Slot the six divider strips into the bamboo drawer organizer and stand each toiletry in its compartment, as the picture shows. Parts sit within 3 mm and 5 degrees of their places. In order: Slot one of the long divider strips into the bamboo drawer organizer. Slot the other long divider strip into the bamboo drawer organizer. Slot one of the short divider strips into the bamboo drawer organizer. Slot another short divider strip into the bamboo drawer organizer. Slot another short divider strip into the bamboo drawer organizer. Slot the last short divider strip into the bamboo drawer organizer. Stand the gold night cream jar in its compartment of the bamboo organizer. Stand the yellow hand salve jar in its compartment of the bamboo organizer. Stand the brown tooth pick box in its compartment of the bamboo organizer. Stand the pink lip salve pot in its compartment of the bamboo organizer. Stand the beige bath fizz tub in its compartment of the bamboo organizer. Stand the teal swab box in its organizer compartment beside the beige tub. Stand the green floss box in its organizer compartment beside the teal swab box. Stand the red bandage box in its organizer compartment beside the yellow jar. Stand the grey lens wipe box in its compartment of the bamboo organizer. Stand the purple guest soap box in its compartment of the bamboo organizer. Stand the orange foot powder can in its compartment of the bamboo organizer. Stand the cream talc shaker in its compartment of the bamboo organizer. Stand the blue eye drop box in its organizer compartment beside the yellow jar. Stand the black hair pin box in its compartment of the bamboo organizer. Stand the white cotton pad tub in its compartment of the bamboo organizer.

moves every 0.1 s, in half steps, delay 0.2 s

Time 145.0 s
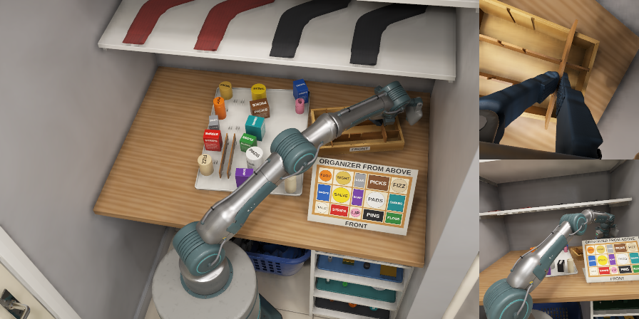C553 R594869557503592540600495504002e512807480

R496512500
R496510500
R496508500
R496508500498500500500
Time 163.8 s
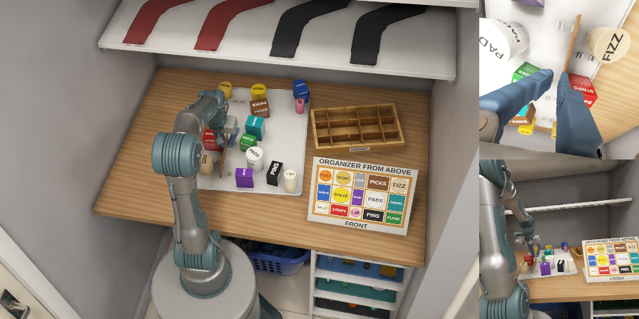C553 R455865537505598517402502519012e440758443

R500512500
hold
R500498498
hold
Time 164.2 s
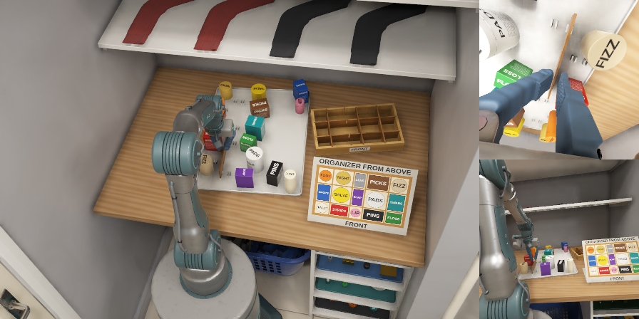C553 R452869538502598517401500513012e440758445

hold
hold
R502498498
hold
R502498498
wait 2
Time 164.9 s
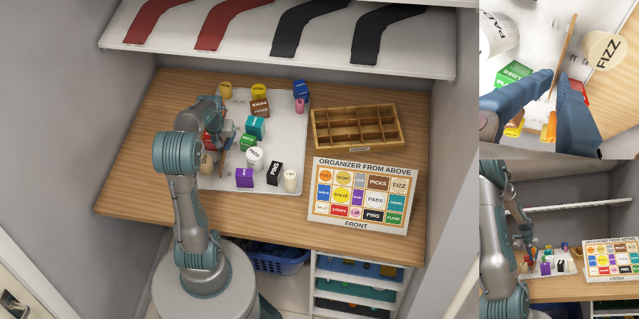C553 R452869537502598517401500513012e440758445

R500500500
R500506500
R500514500
R500524498
R500530498
R500530498
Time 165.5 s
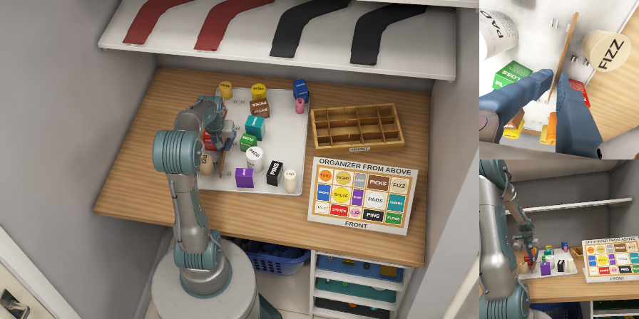C553 R452870538502598517401500513012e440758446

R500526498
R502518498502500500500
R504512497502500500488
hold
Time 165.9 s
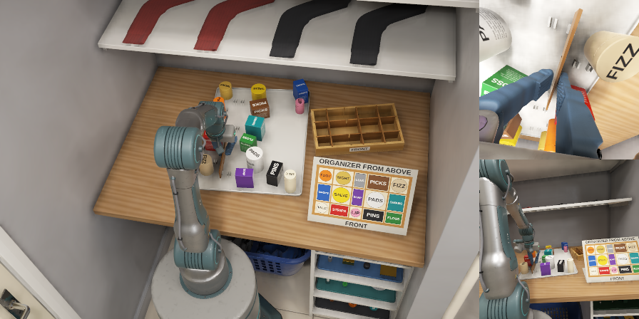C553 R452877538502598517401500513012e440759450

R502500498
hold
hold
hold
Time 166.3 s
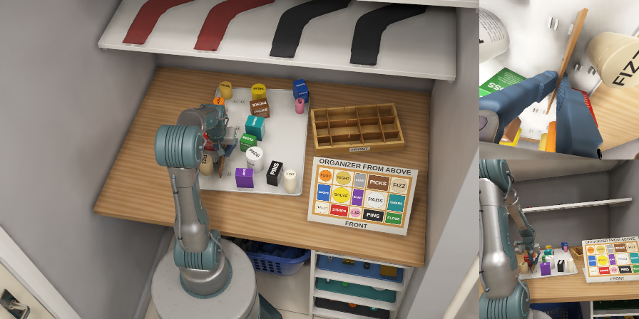C553 R453879538502598518401500513003e441759451

R500494498
R500482498
R500468498
R505458495500504500500
R513452490500510500500
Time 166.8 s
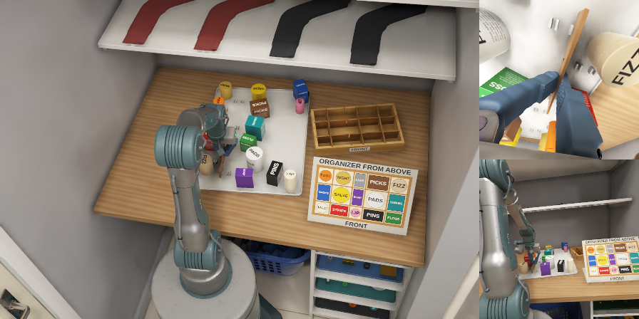C553 R453877538502598518401500513002e441759450

R532444481502522502500
R551436475503536504500
R568438475500552502500
R582446481496564501500
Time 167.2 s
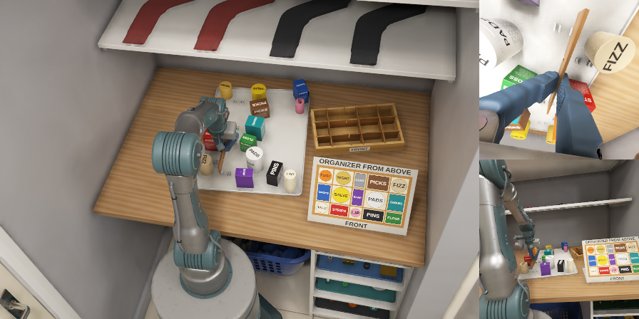C553 R456868536503598518402499521002e440758443

R594460491492574501500
R601474495489580504500
R605488495488584504500
R606496494487584504500
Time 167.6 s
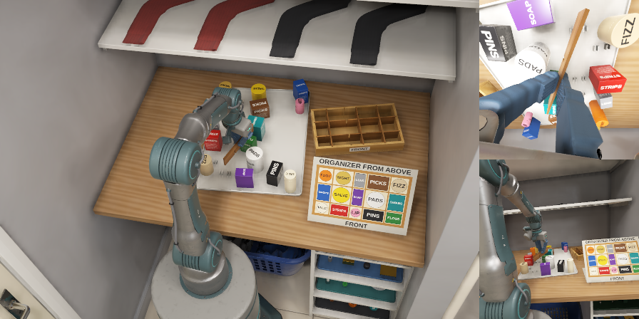C553 R472857532508599514420497560002e440757439

R605506491488584506500
R606514491487584507500
R607522490487584506500
R608528489485584503500
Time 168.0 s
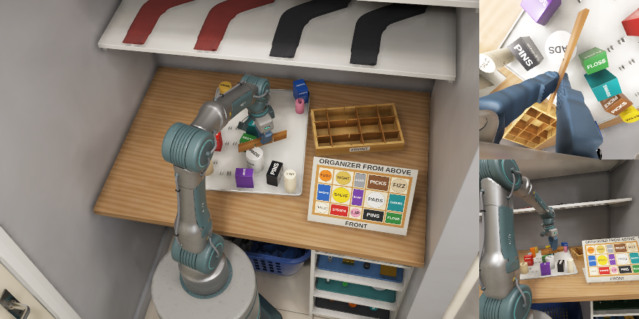C553 R494856531507600501468501595002e448759451

R606532490482584501500
R606532495480582500500
R602526504478580501500
R597520511477576501500
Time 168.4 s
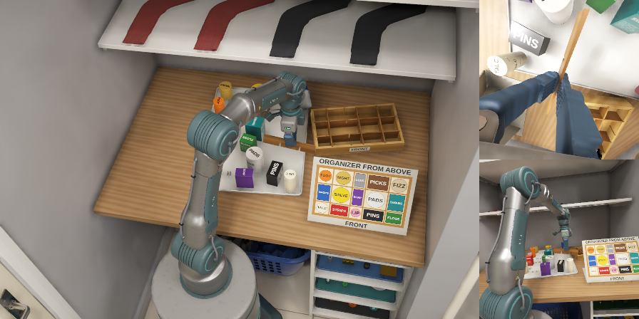C553 R516861529499599489528511595002e463766465

R587512521479568500500
R578506525483558500500
R568500533487552498500
R564500540491548495500
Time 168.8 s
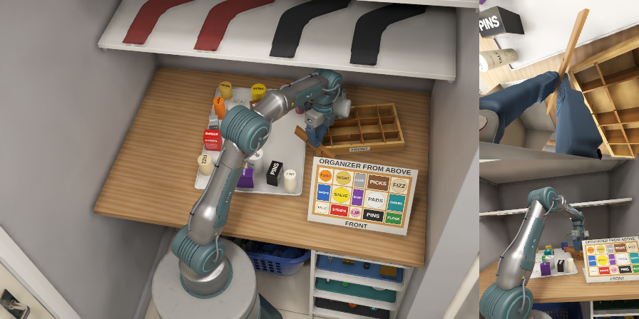C553 R537866531487596477573525564002e482780479

R560498547495544491500
R558496550499540487500
R557494560507538479500
R555492565513536471500
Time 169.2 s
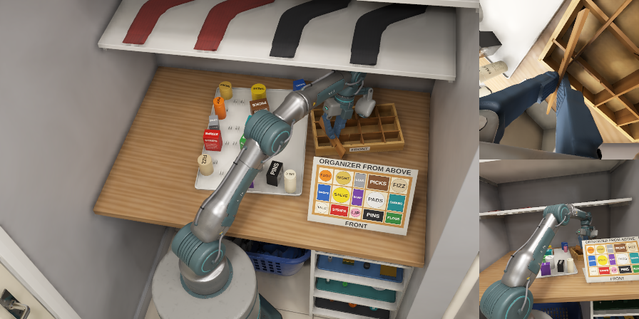C553 R551866539481595476591526532002e496797489

R544492558514528469500
R533494546512520472500
R518500529509512481500
R507506513505504490500
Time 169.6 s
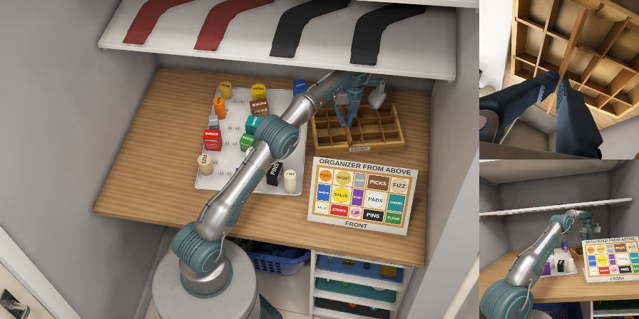C553 R563865551492599485599509508002e500807495

R500506502502500496500
hold
hold
hold
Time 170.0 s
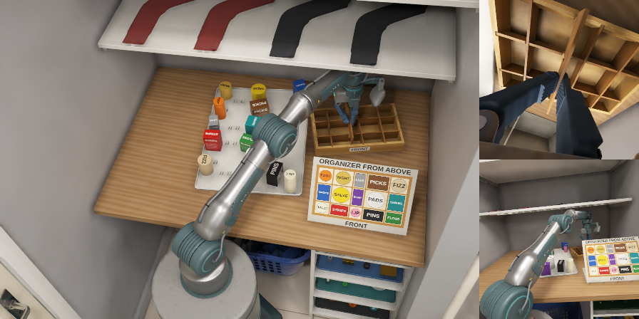C553 R566866555500599489600500503002e499806495

hold
hold
hold
R494496498
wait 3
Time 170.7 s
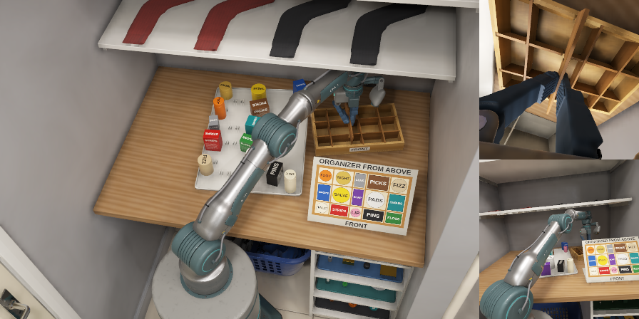C553 R566866555500599489600500503002e499806495

R498498498
R496502498500500496500
R496504498500500494500
R496506498
R498508498
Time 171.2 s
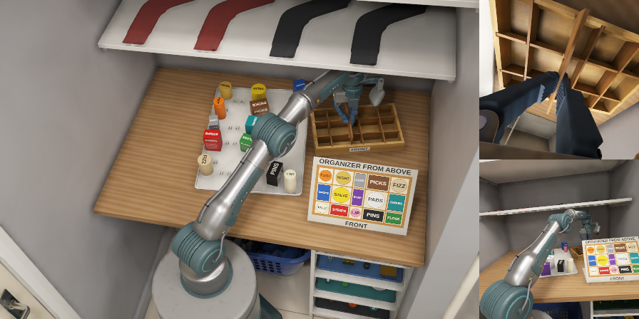C553 R566867555501599489600499503002e498805495

R498510498
R498504496
R496502494
R496502494496500500500
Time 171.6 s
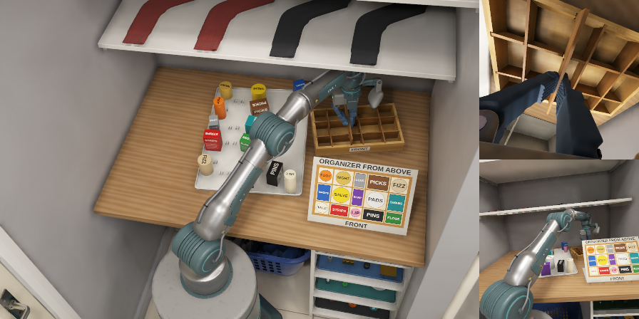C553 R566869555503599489600498503002e497804494

R496506496492500500500
R498510498
R498510498496500500500
R496508498496500498500
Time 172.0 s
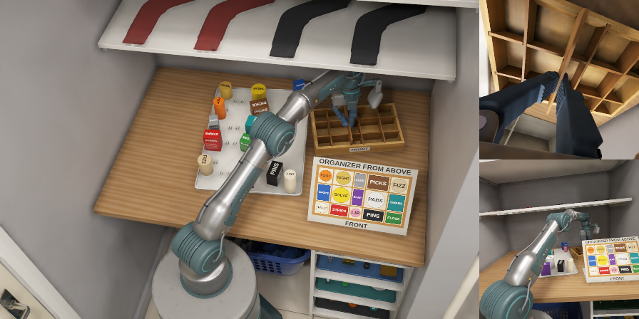C553 R565870555503599486600498503002e498805495

R496510500496500498500
R498510500498500500500
R498510498
R498508498
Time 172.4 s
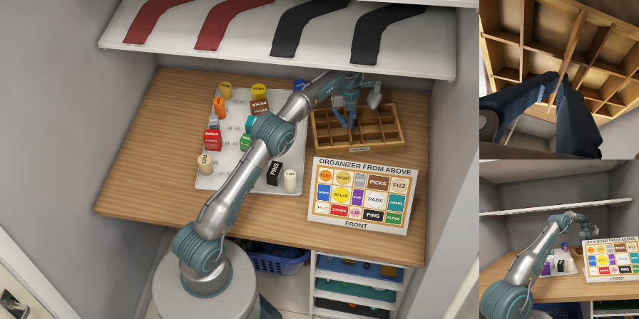C553 R565873555504599483600497503002e498807497

R498506498
R498508498
R498510498
R496510498
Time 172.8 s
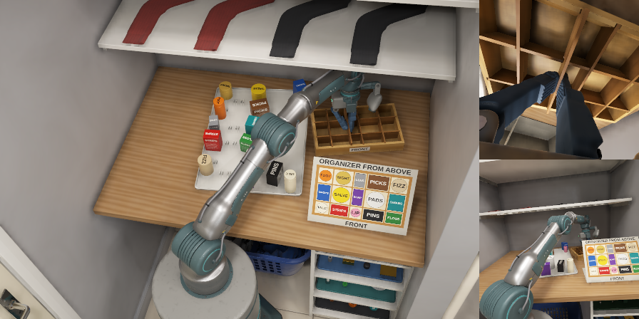C553 R566875555503599483600498503002e498808497

R496508498
R498506500
R498504500
hold
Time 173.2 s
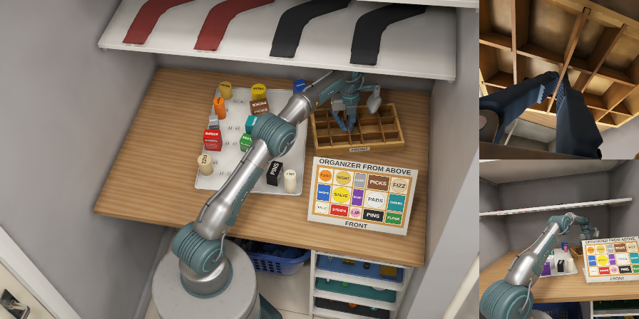C553 R565878555503598483600498503002e498808497

R498502498
hold
hold
R498498498500500500500
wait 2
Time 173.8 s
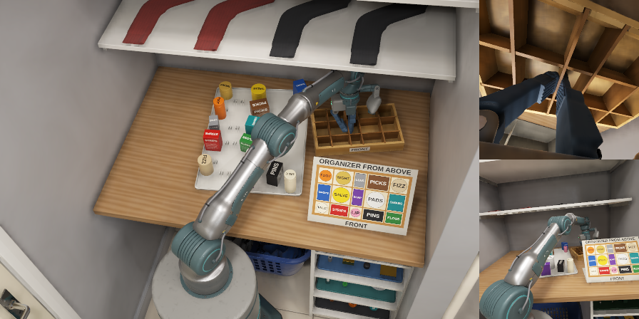C553 R566878555503598482600498503002e498809498

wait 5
R498496498500500500510
R498496498500500500506
hold
hold
R496498498
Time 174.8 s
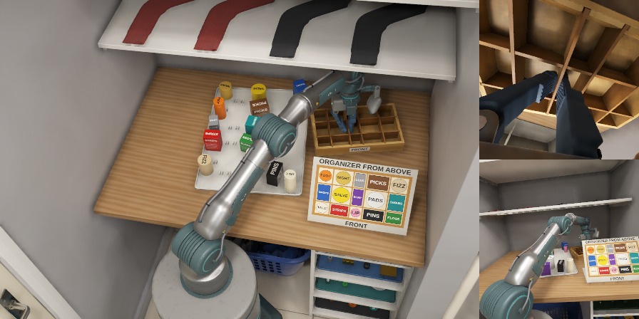C553 R566878555503598482600498503011e499809498

R498496498
R500494500
R500482498
R498470498
